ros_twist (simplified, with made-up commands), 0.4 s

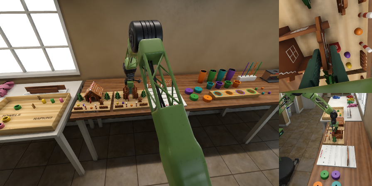R 942 166 81, 0 0 -100, -100 1 0, 22. Base. Camera 27 185 757, 80 -9 -60, -11 -99 0

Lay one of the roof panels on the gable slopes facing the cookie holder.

twist: {linear: {x: 0.002, y: -0.008, z: 0.116}, angular: {x: 0.00, y: 0.00, z: 0.00}}
gripper: {position: 0.022}
cmd_vel: {linear: {x: 0.000, y: 0.000}, angular: {z: 0.000}}
